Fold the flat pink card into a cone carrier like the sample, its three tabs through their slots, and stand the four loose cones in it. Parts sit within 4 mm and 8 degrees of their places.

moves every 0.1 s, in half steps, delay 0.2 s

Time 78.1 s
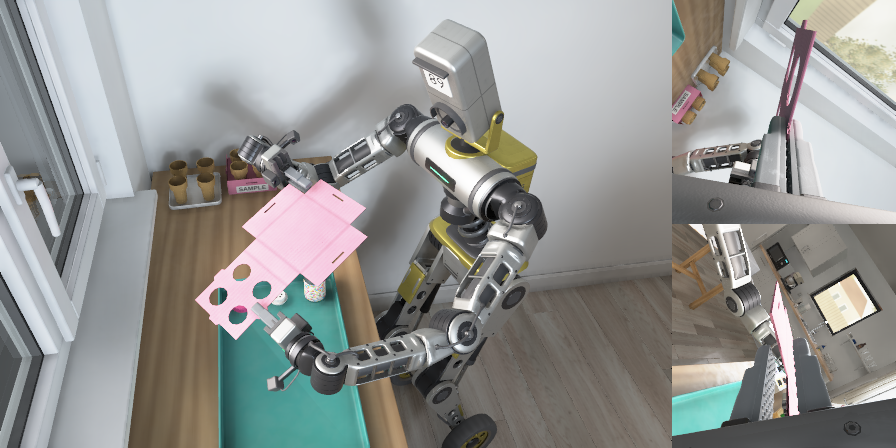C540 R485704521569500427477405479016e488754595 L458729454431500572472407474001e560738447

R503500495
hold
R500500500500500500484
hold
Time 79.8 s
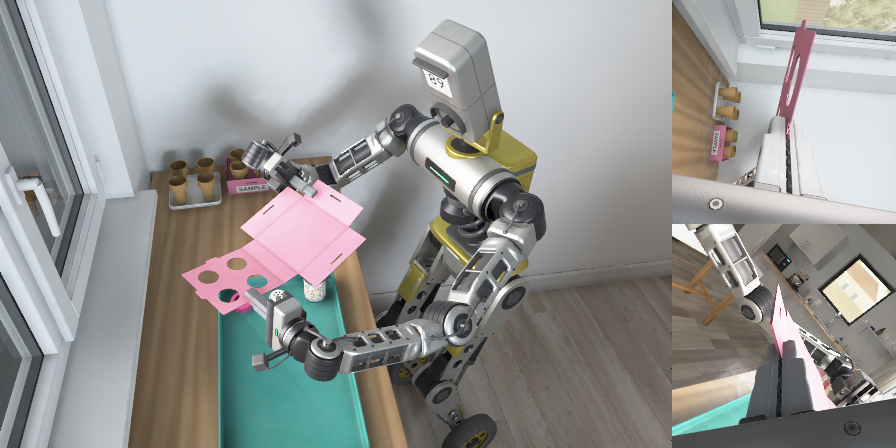C540 R487706519569500427463414465001e488754596 L456715453431500572515402515001e556731447

R496506501518500483500 L515454516453500552500
R496506501517500481500 L519458519453500552500
R496506501517500481500 L522462523451500552500
R494506499517500481500 L524466527451502552500
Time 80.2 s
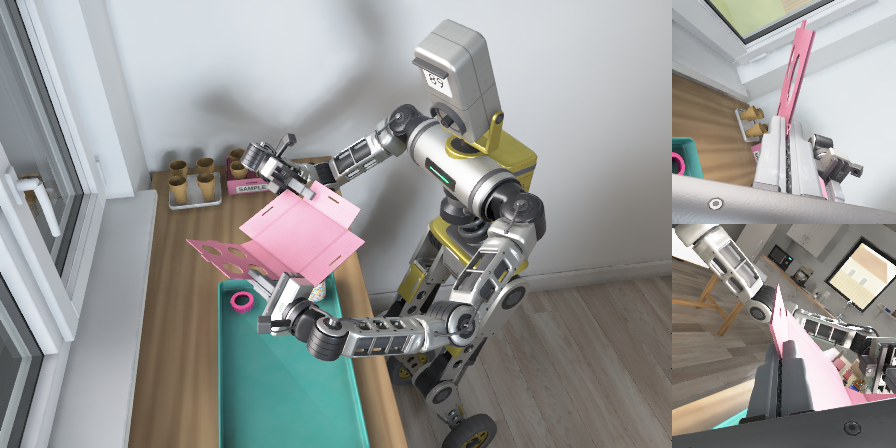C540 R486708519569500428451426453001e488753598 L458704457431500572551429549001e558730445

R494506499515500481500 L527470528453502550500e510518500
R494508499515500481500 L529476532453502550500
R494508499517500481500 L532482535453502552500
R494506499517500481500 L534488535453502552500
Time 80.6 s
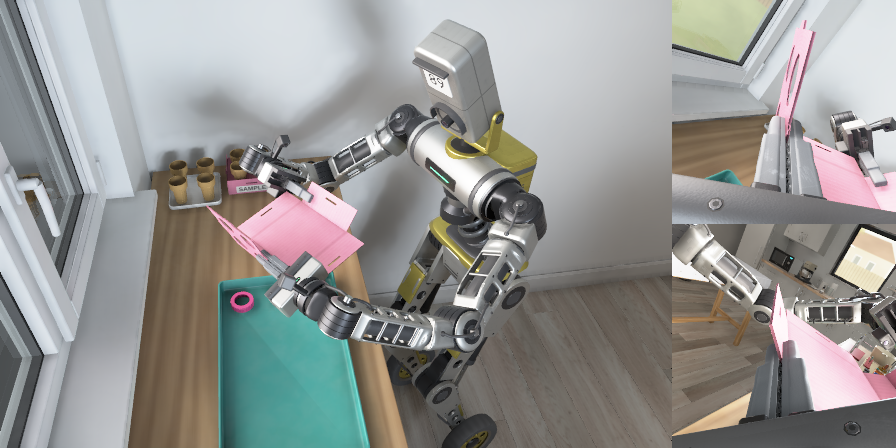C540 R485709518569500428443438446001e487753599 L463698462431501572568468566001e560732444

R496506499517500481500 L534492535453502552500
R496508499517500481500 L534498535453502552500
R494508499517500481500 L532506535455504552500
R494508499515500481500 L532512534455504550500
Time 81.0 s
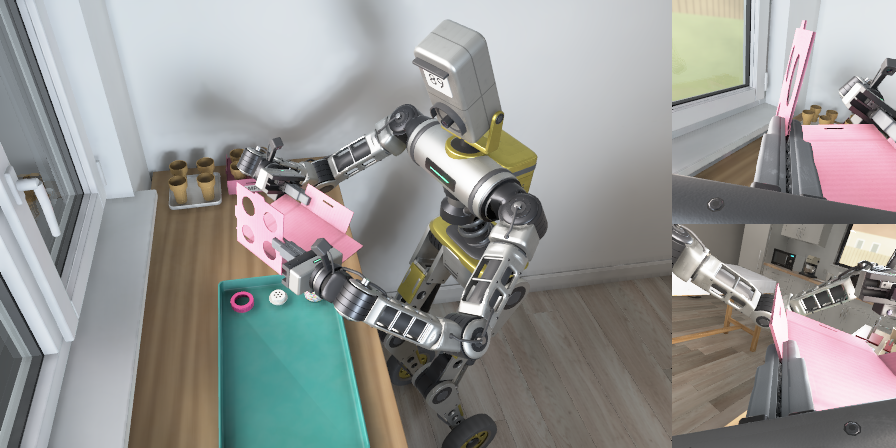C540 R484710518569500428436454438001e487752600 L470696470430501572570520568001e564738444

R494508499515500481500 L532516534453502552500
R494508499517500481500 L529522530453502552500
R494508499517500481500 L526526526453504552500
R491508497515500481500 L522532525453504552500
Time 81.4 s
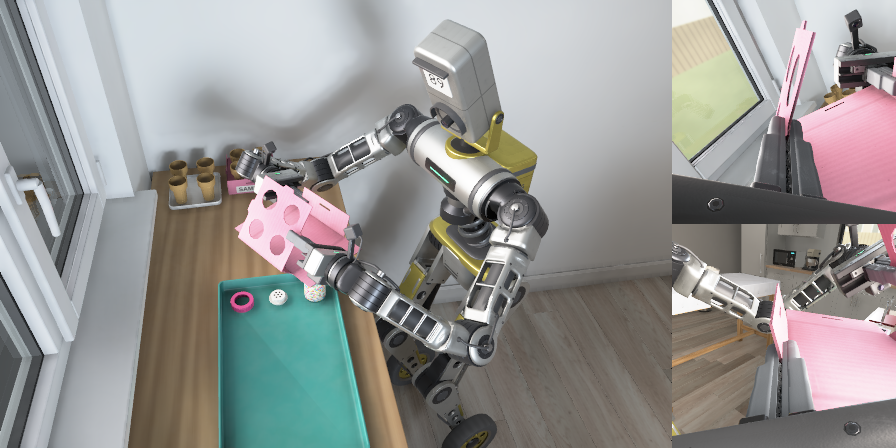C540 R483712518570500428431471433001e487752601 L477698477430500572554566552001e568744445

R492508499515500481500 L522534523453502552500
R494508499515500481500 L517536520455502550500
R494508499516500483500 L512534514458504545500
R494506499510502486500 L507526509469504533500
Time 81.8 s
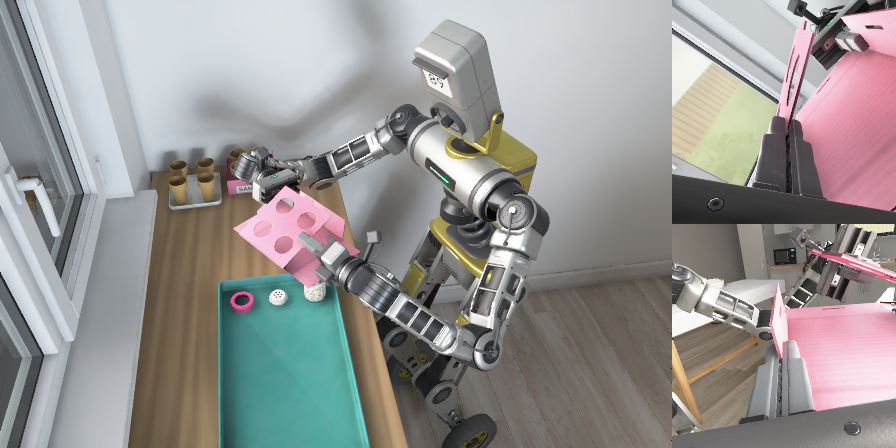C540 R481714518570501428429489431001e486751602 L481705482430500571524594523001e573752448

R496504501507502491500 L505518505479502523500
L505510503490502512500
R498500500500500498500
hold
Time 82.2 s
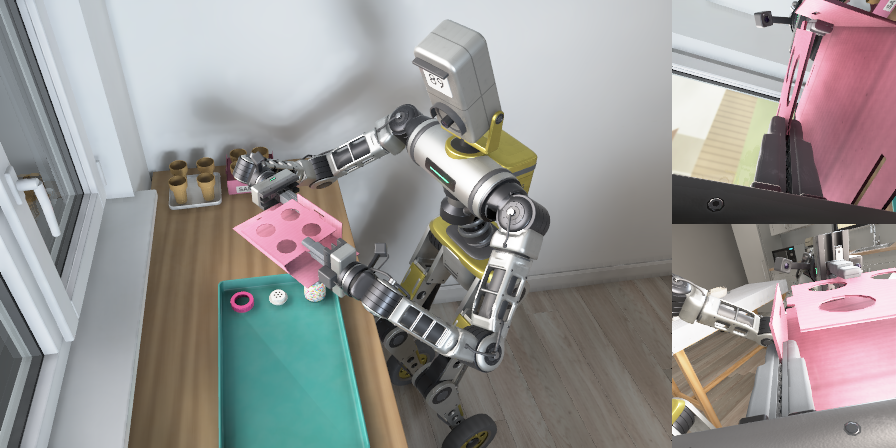C540 R481715517569501428428500431001e486750603 L482710484430500572502600502001e576757451

hold
hold
L504498501500502500500
L507498505
L509500507500502502500
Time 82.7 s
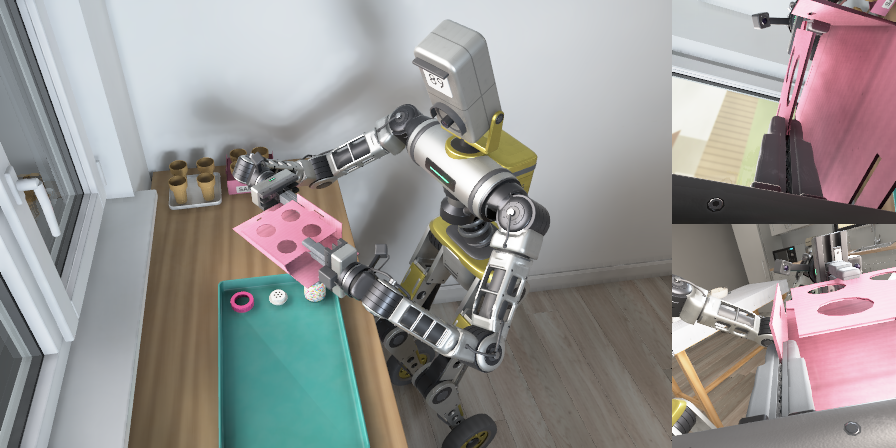C540 R481716517570501428428500430001e486750603 L483711484430500572502600502001e576757451

L509500507
L507500505498502502500
hold
L502502502498504502500
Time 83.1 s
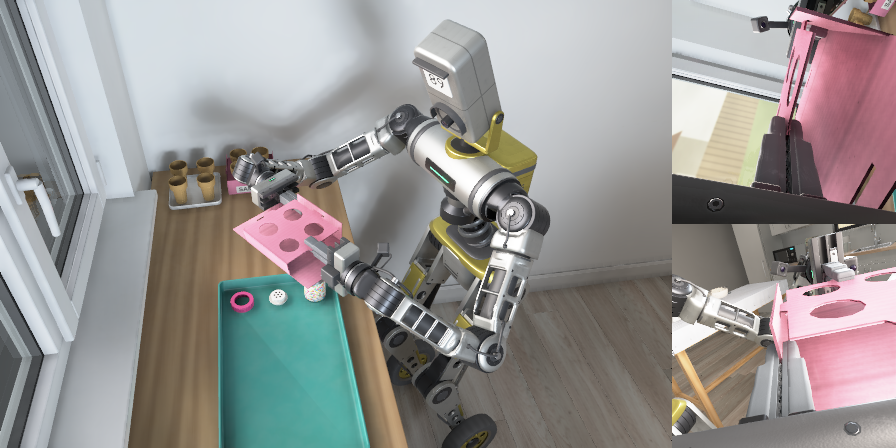C540 R481716517570501428428500430001e486750603 L484711485430500572501600501001e577758451

L502504502497504505500
hold
L502502502498502502500
L502500500498502502500
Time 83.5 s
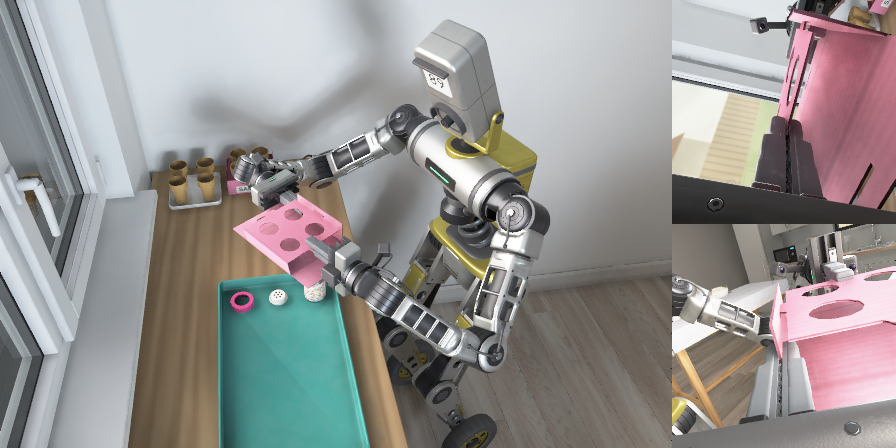C540 R481716517570501428428500430001e486750603 L484711485430500572499600499001e577758451

hold
L502500502502502500500
L505498503504502497500
L507496505
